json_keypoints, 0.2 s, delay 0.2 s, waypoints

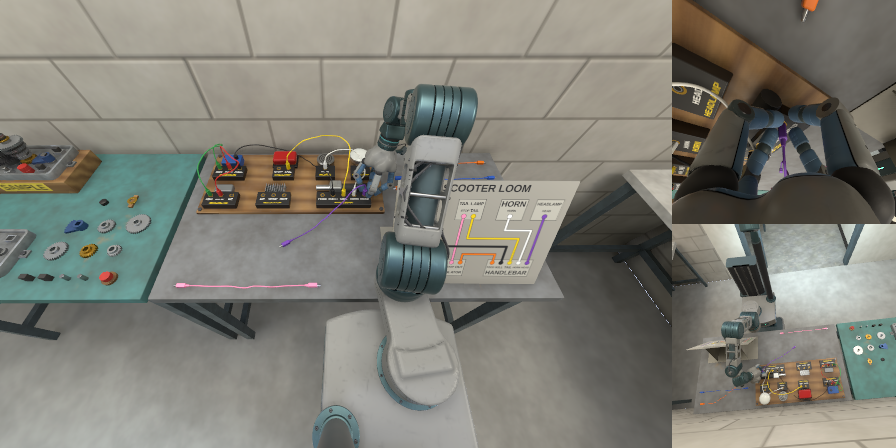R 579 69 902, -23 22 -95, -96 11 25, 18, tips 0 -13 152, 21 0 156, 0 23 157, -24 0 157. Base. Head 2 56. Camera 9 165 1537, 56 2 -83, 3 -100 0
{"arm": {"points": [605.9, 42.8, 1015.7, 596.8, 66.8, 897.0, 560.7, 70.9, 906.6], "thumb": [0.0, -13.5, 152.2], "index": [21.5, 0.0, 156.3], "middle": [0.0, 23.1, 156.6], "ring": [-24.1, 0.0, 157.1]}, "base": [0.0, 0.0, 0.000], "head": [0.032, 0.982]}

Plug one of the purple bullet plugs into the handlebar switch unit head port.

{"arm": {"points": [607.8, 44.6, 1010.9, 607.9, 66.2, 889.4, 552.1, 72.8, 904.4], "thumb": [0.0, -31.0, 159.2], "index": [25.2, 0.0, 157.3], "middle": [0.0, 27.2, 157.9], "ring": [-27.9, 0.0, 158.5]}, "base": [0.2, 0.0, 0.000], "head": [0.028, 0.980]}
